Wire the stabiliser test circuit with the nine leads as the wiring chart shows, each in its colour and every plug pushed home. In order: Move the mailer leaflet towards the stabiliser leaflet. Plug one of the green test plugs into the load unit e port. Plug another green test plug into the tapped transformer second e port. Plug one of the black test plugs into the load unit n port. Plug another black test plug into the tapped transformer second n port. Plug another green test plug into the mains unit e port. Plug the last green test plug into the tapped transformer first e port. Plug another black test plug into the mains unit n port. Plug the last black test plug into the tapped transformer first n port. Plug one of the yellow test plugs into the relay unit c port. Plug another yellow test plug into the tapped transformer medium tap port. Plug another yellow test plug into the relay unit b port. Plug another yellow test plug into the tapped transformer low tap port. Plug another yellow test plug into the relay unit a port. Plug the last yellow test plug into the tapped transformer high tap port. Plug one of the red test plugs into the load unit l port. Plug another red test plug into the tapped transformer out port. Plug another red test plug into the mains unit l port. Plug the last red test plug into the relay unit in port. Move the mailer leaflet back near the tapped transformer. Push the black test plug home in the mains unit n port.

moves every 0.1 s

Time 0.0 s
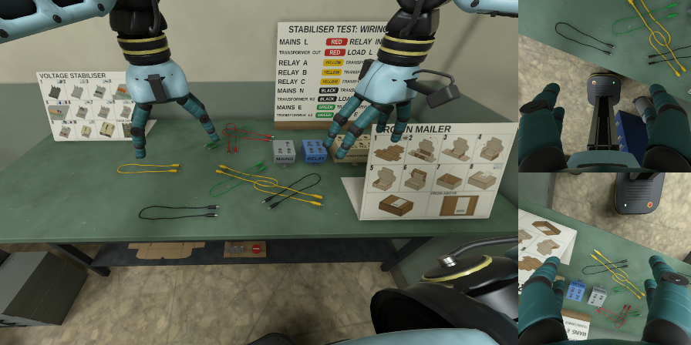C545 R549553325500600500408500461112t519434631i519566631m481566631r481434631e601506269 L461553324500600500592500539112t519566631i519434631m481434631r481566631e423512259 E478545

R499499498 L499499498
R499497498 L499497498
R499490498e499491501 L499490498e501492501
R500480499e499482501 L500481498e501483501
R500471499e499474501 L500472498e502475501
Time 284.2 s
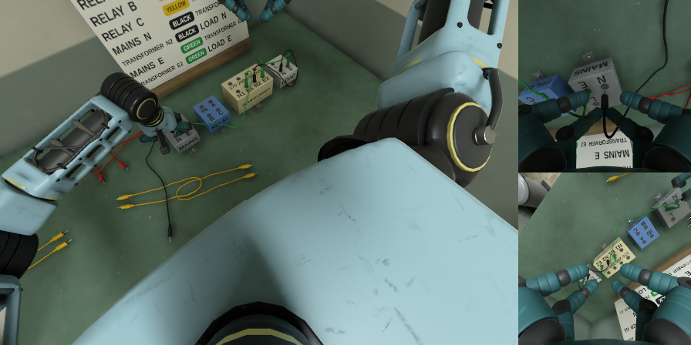C568 R497564364501600500400501503033t519476609i519524609m481517631r481483631e566529337 L433621330487594532406499465032t519524609i519476609m481491629r481509629e407567244 E460568

L500508499
L499507499
L500506499
L500507499
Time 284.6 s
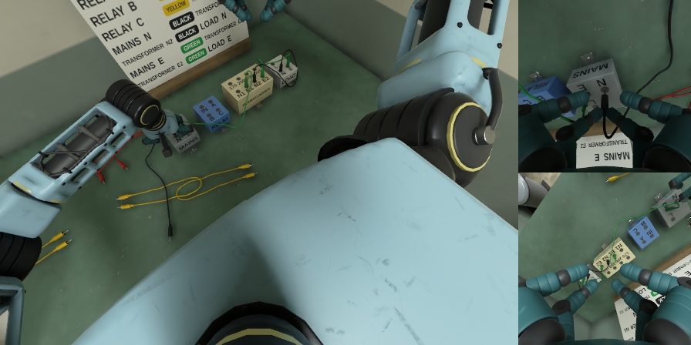C568 R497564364501600500400501503033t519476609i519524609m481517631r481483631e566529337 L433623330487593533406499465032t519524609i519476609m481491629r481509629e407569243 E460568

L500506498
L500505498
hold
hold
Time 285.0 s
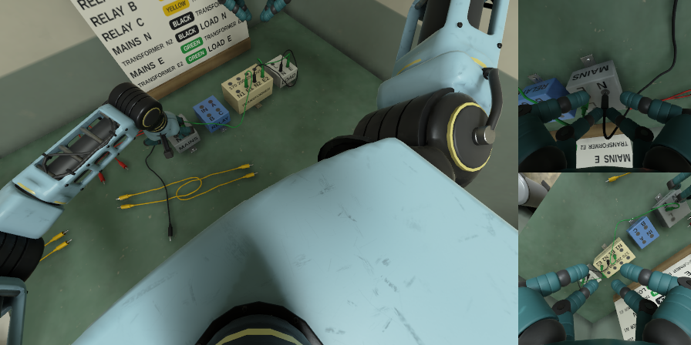C568 R497564364501600500400501503033t519476609i519524609m481517631r481483631e566529337 L433625330487593533406500465032t519524609i519476609m481491629r481509629e407569243 E460568

hold
hold
L499505499
L500509499
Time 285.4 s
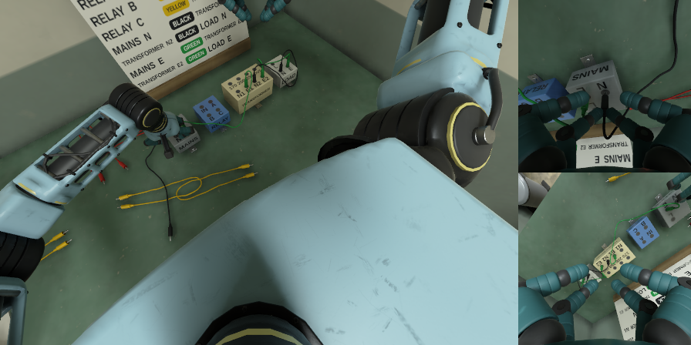C568 R497564364501600500400501503033t519476609i519524609m481517631r481483631e566529337 L433625330487593534406500465032t519524609i519476609m481491629r481509629e407570243 E460568

L500511498
L500512499
L499512499
L499514499
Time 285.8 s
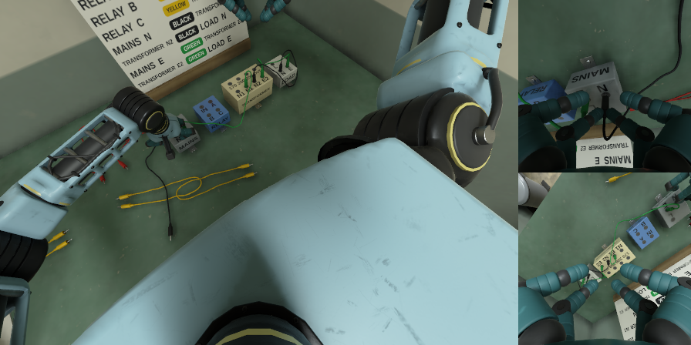C567 R497564364501600500400501503033t519476609i519524609m481517631r481483631e565529338 L433627331487593535406500465032t519524609i519476609m481492629r481510628e407570243 E460568

L499514500
L499515500
hold
L499512499
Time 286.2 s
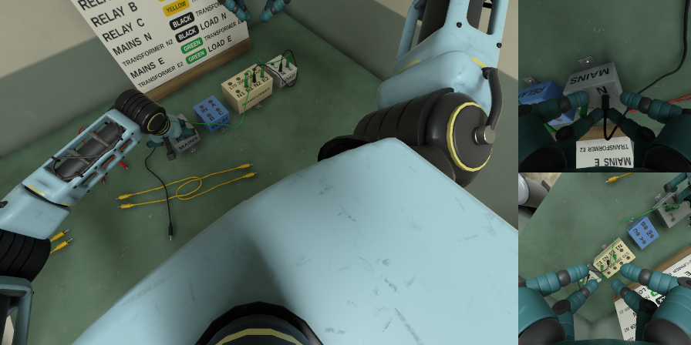C567 R497564364501600500400501503033t519476609i519524609m481517631r481483631e565529338 L433628332486593535406500465032t519524609i519476609m481492628r481510628e407571244 E460568

hold
L498512498
hold
L499511497
L500511496
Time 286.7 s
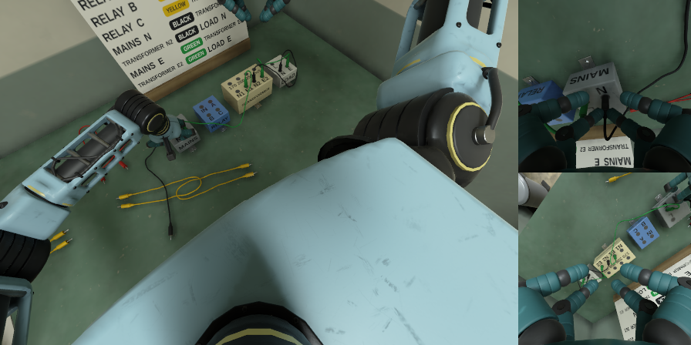C567 R497564365501600500400501503033t519476609i519524609m481517631r481483631e565529338 L432628332486593535406500465032t519524609i519476609m481492628r481510628e407571244 E460568

L500510496
L500507497
L500503497
hold
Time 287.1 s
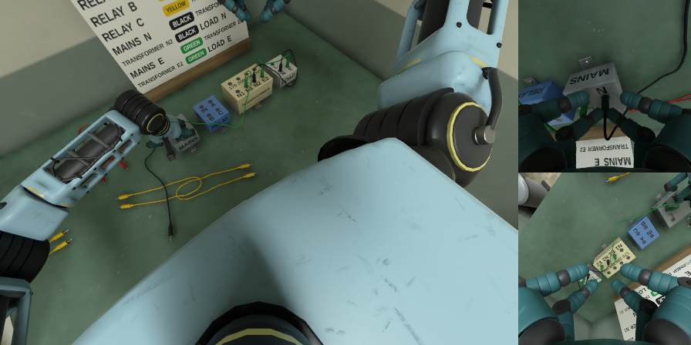C568 R497564364501600500400501503033t519476609i519524609m481517631r481483631e565529338 L433628331486593535406500465032t519524609i519476609m481492628r481510628e407571243 E460568

L500503498
hold
hold
Lm500492499r500508499
Lm500493498r500507498
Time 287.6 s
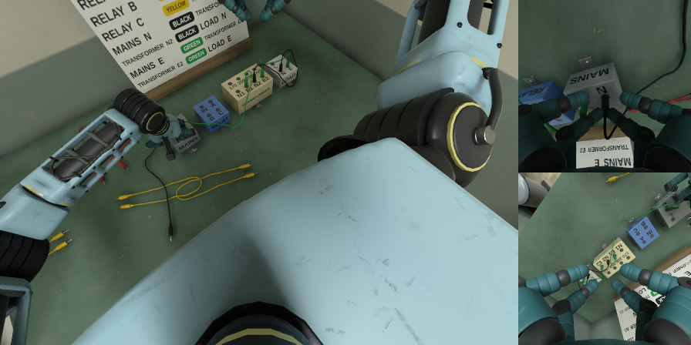C568 R497564364501600500400501503033t519476609i519524609m481517631r481483631e565529337 L433628331487593534406500465032t519524609i519476609m481491628r481511628e407571243 E460568

Lm500493498r500507498
L500501498m500493498r500508498
Lm500495502r500504502
Lm500498503r500500503
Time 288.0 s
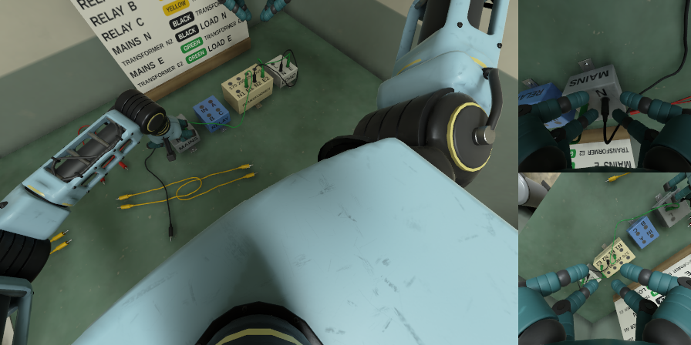C568 R497564364501600500400501503033t519476609i519524609m481517631r481483631e566529337 L433629330487593533406500465032t519524609i519476609m481483626r481519627e408571242 E460568

Lm500502503r500496503
Lm500502503r500497503
Lm500501502
hold
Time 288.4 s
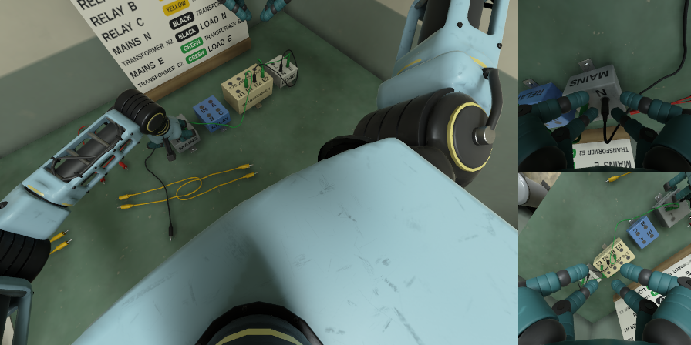C568 R497564364501600500400501503033t519476609i519524609m481517631r481483631e566529337 L433629330487593533406500465032t519524609i519476609m481484631r481517631e408571243 E460568

hold
L499481497500498500500e496489502
L497462494499496499500
L490445486497491499500
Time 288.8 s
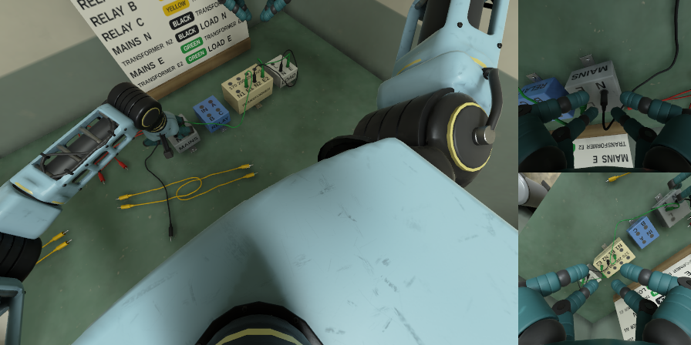C568 R497564364501600500400501503033t519476609i519524609m481517631r481483631e566529337 L433622329487594533407500462032t519524609i519476609m481483631r481517631e407569243 E460568

L482438477496487498500
L472441466494482497500
L464448456493479496500
L458455449493477496500
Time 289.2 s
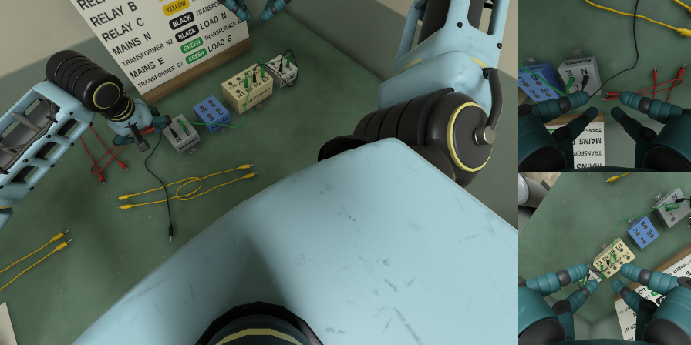C568 R497564364501600500400501503033t519476609i519524609m481517631r481483631e566529337 L424605319485596525416501446032t519524609i519476609m481483631r481517631e400562238 E460568

L456458447493476495500
L455459446493475495500
L455459446493475494500e477481464
L455459446493475494500e477470461
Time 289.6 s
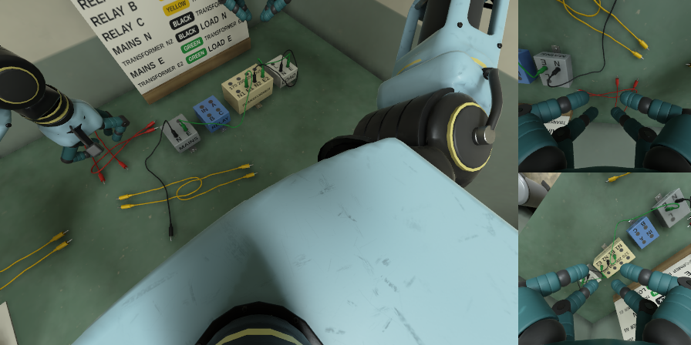C568 R497564364501600500400501503033t519476609i519524609m481517631r481483631e566529337 L411592302485598515433501426032t519524609i519476609m481483631r481517631e392558227 E460568

L454459446493475494500e479464459
L454458446494476493500e481458454
L453459446495476493500e486464453
Re499497500 L453460445495476493500e490469452
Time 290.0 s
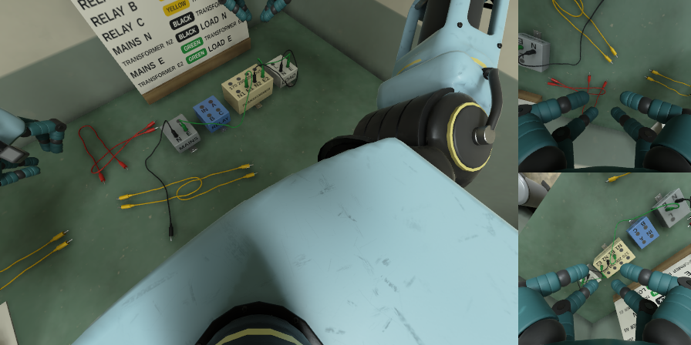C568 R497565364501600500400501503033t519476609i519524609m481517631r481483631e566529337 L396580286490599506455501411032t519524609i519476609m481483631r481517631e385547212 E460568

L452463444496477493500e494475453
L451466444497478493500e497482453
L450470443497480493500e500487454
L451475443498482494500
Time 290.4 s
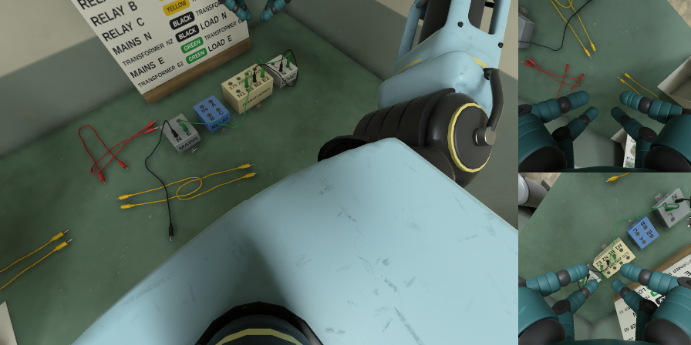C568 R497564364501600500400501504033t519476609i519524609m481517631r481483631e566528337 L381569269496600501477500403032t519524609i519476609m481483631r481517631e384539197 E460568

L454479446498485495500
L467486460499490497500
L481492477499494498500
hold
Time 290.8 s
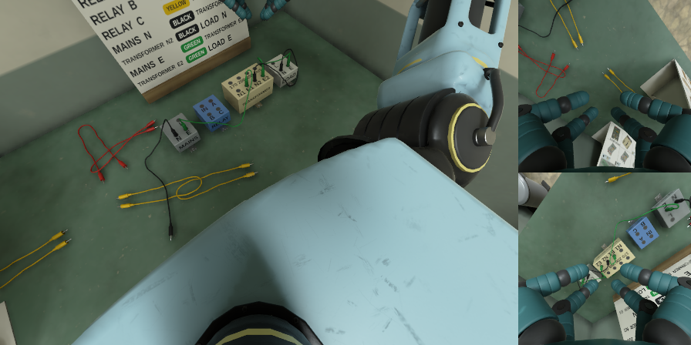C567 R497563364501600500400501503033t519476609i519524609m481517631r481483631e566528338 L371564257500600501487501401032t519524609i519476609m481483631r481517631e385538188 E460568

hold
hold
hold
B500501501
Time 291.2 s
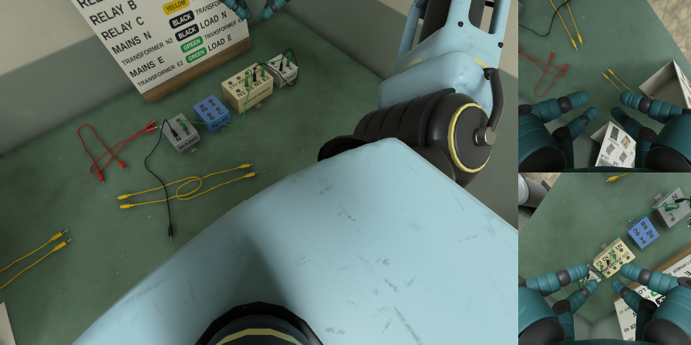C568 R497563364501600500400501503033t519476609i519524609m481517631r481483631e566528337 L371564257501600500488500401032t519524609i519476609m481483631r481517631e385538187 E460568

B501507507
B503520519
B505534532
B506545544
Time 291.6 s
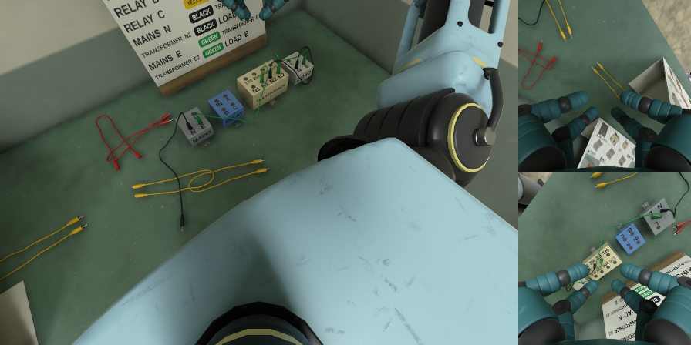C568 R496564364500600500400500503033t519476609i519524609m481517631r481483631e563528336 L370563256500600499488499401032t519524609i519476609m481483631r481517631e382538185 E460568

B506552551
B506556554
B506555553
L506497499 B506550549
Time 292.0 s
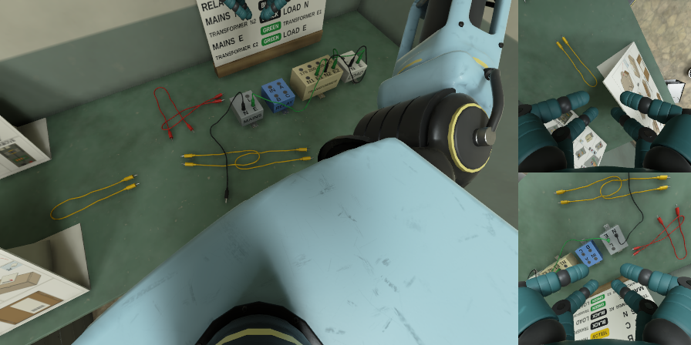C568 R497563364501600500400501503033t519476609i519524609m481517631r481483631e567528337 L371564256501600500488500401032t519524609i519476609m481483631r481517631e387538187 E460568

B505541541
B504530529
B502516515
hold
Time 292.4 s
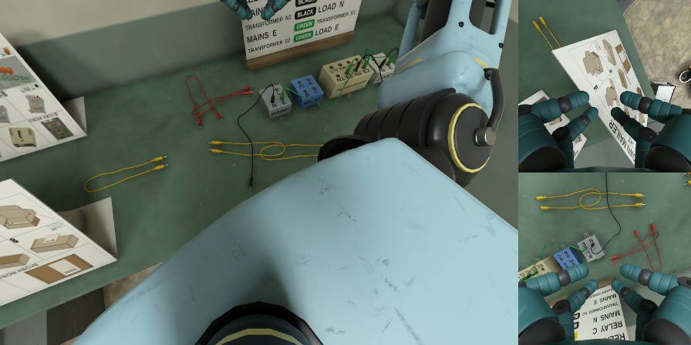C567 R498563365501600501400501504033t519476609i519524609m481517631r481483631e569528338 L372565257501600500488500401032t519524609i519476609m481483631r481517631e387538189 E460568

hold
hold
hold
hold
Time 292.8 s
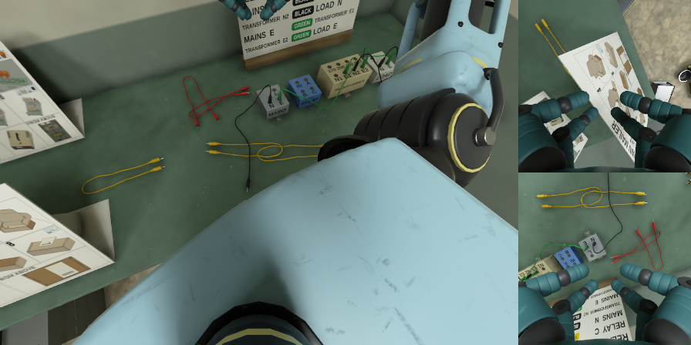C568 R497564364501600500400501503033t519476609i519524609m481517631r481483631e565528337 L371564256500600500488500401032t519524609i519476609m481483631r481517631e384538186 E460568

hold
hold
hold
R503501498498500500500
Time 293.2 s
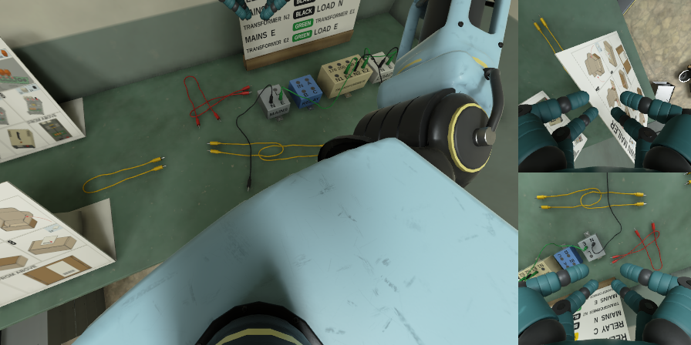C568 R497563364501600500400501503033t519476609i519524609m481517631r481483631e566528337 L371564256500600500488500401032t519524609i519476609m481483631r481517631e385538187 E460568

R501507485489499501500
R500515470478499501500
R499527456468498501500
R499537449463498502500
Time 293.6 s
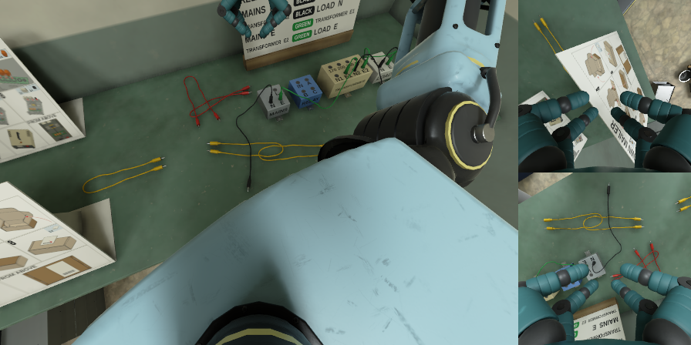C568 R497568357500598482400501502033t519476609i519524609m481517631r481483631e566530338 L371564256500600500488500401032t519524609i519476609m481483631r481517631e385538187 E460568

R498547448461498502500
R498554450460498501500
R498560453460498501500e492525506
R497564455460498501500
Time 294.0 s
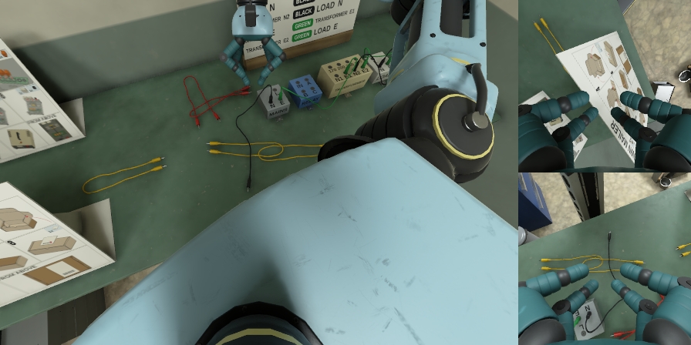C568 R496586338501579439400501499033t519476609i519524609m481517631r481483631e565538339 L371564256500600500488500401032t519524609i519476609m481483631r481517631e385538187 E460568

R496567456462498501500
R496568455464499500500
R496569453467499500500
R496569451471499500500e469541504
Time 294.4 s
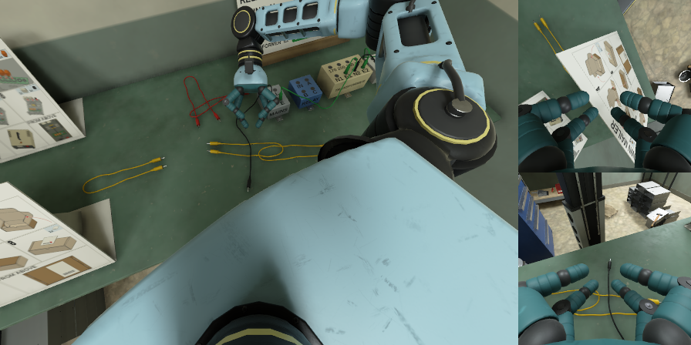C568 R495606324504550414400501496033t519476609i519524609m481517631r481483631e559548341 L371564256500600500488500401032t519524609i519476609m481483631r481517631e385538187 E460568

R496569450476499500500
R496568451481499500500
R497563460487500500500
R499554472492500500500
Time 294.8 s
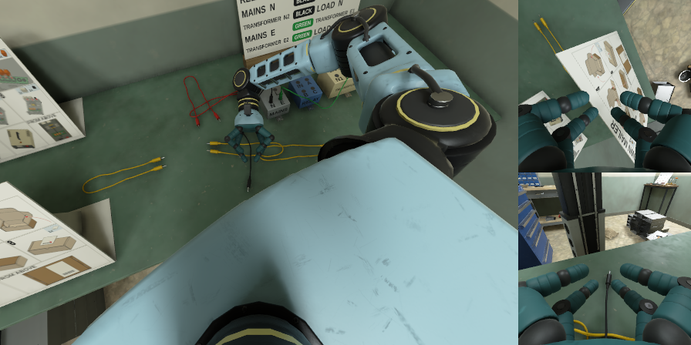C568 R493626310505531405400500495033t519476609i519524609m481517631r481483631e549562341 L371564256500600500488500401032t519524609i519476609m481483631r481517631e385538187 E460568

R500537484
hold
R501508496
hold
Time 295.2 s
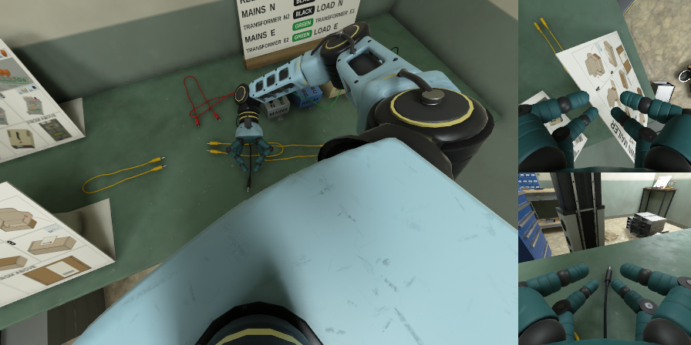C568 R493633307505529404400500495033t519476609i519524609m481517631r481483631e545568340 L371564256500600500488500401032t519524609i519476609m481483631r481517631e385538187 E460568

hold
hold
R499506490500507500500
R498512483500513500500e520511494
R499516483500513500500
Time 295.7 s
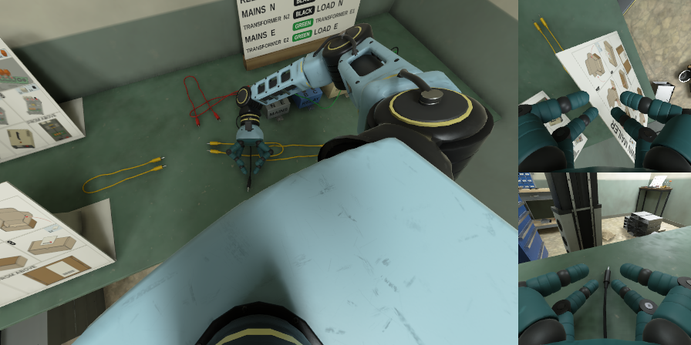C568 R493634306502529404400500498033t519476609i519524609m481517631r481483631e548569339 L371564256501600500488500401032t519524609i519476609m481483631r481517631e385538187 E460568

R500516489
R501512495
hold
hold
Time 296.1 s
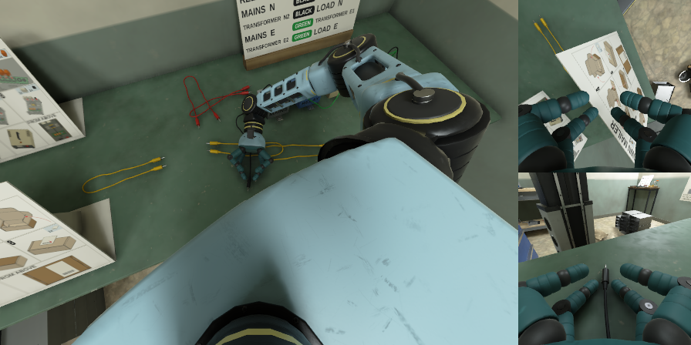C568 R492639302493529404400500507033t519476609i519524609m481517631r481483631e550572338 L371564256500600500488500401032t519524609i519476609m481483631r481517631e385538187 E460568

hold
Rm500500501r500500501
hold
Rm500492501r500508501
Rm500483493r500517493
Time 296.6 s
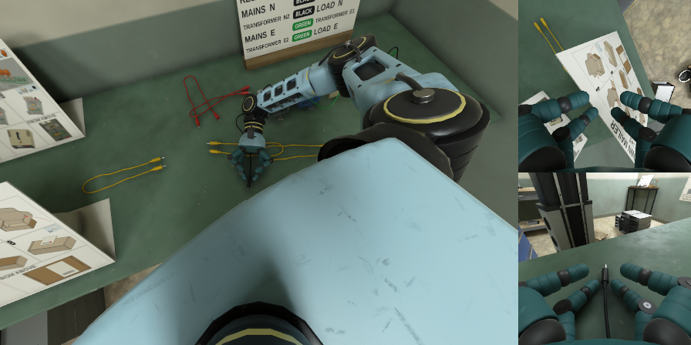C568 R492639302493529404400500508033t519476609i519524609m481516632r481484632e550572338 L371564256500600500488500401032t519524609i519476609m481483631r481517631e385538187 E460568

hold
Rm500491495r500509495
Rm498493497r498506497
Rm498494497r498506497
Rm498494497r497506497
Rm497494497r497506497
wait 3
R500499500
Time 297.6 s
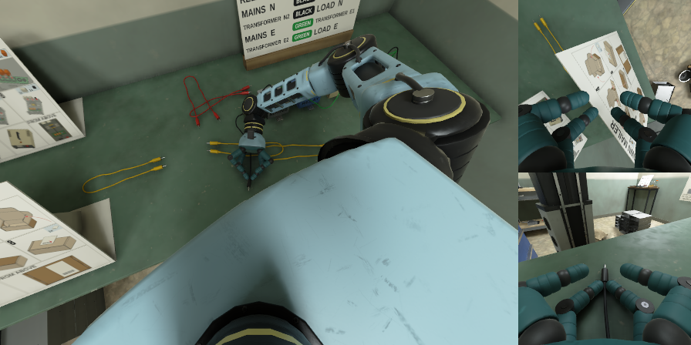C568 R492639302493529404400500508033t519476609i519524609m481509629r481491629e550572338 L371564256500600500488500401032t519524609i519476609m481483631r481517631e385538187 E460568

hold
hold
R501499499
hold
hold
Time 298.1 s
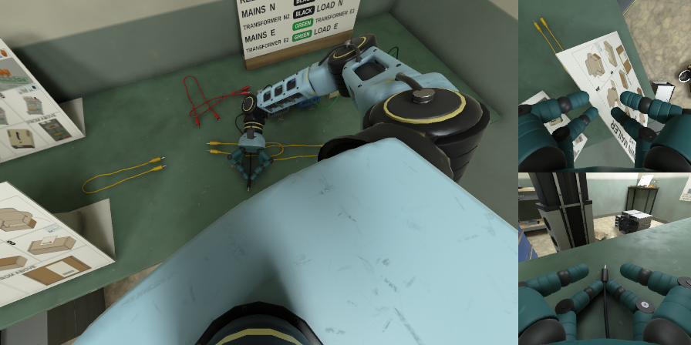C568 R492639302493529405400500508033t519476609i519524609m481509629r481491629e551572338 L371564256500600500488500401032t519524609i519476609m481483631r481517631e385538187 E460568

hold
Rm500490496r500510496
Rm500484492r500516492
hold
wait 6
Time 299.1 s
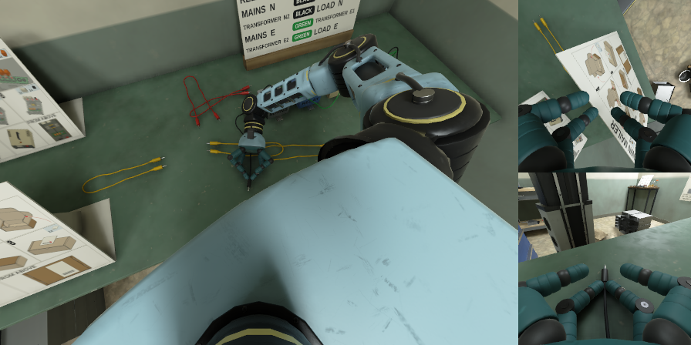C568 R492639302493529405400500508033t519476609i519524609m481509629r481491629e551572338 L371564256500600500488500401032t519524609i519476609m481483631r481517631e385538187 E460568

R501488499503504500500
R502474499508509499500
R504454500514516497500
R506439501519522495500
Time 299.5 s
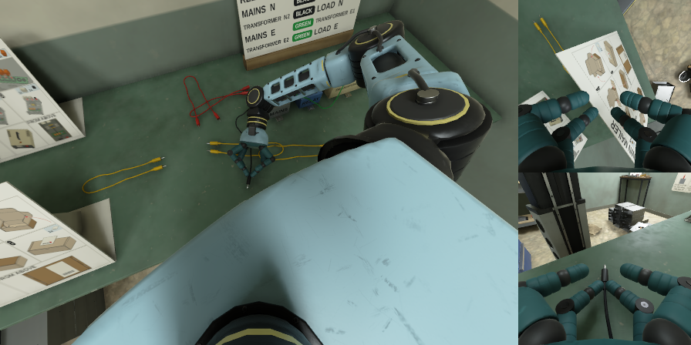C568 R493631302484538409402501518033t519476609i519524609m481509629r481491629e559566338 L371564256501600500488500401032t519524609i519476609m481483631r481517631e385538187 E460568

R509431504523527493500
R513430508525531491500
R518437516526534488500
R523449525526535485500
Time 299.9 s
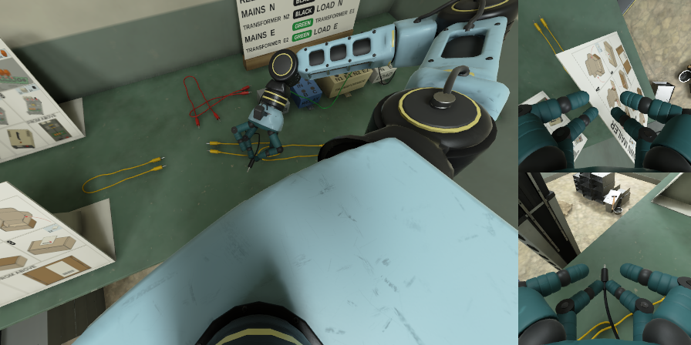C568 R496611307463564433413501549033t519476609i519524609m481509629r481491629e584550329 L371564256501600500488500401032t519524609i519476609m481483631r481517631e385538187 E460568

R530467535524536482500
R535482544523535480500
R539493550520535478500e527492465
R541499555519534476500e517496476
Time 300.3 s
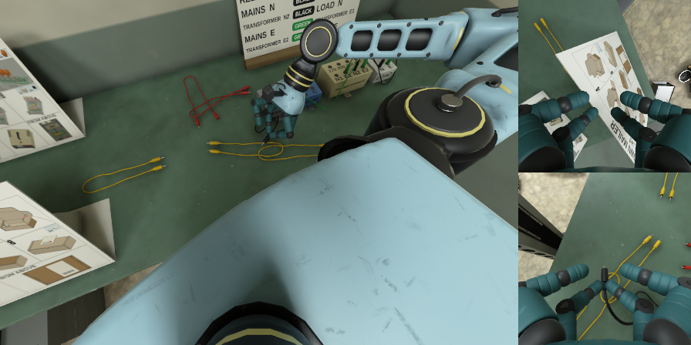C567 R506605321460586467438502579033t519476609i519524609m481509629r481491629e598544315 L371564257501600500488500401032t519524609i519476609m481483631r481517631e385538188 E460568

R543502558516534474500
R543503559514533472500
R544503561511533471500
R545503562509533471500
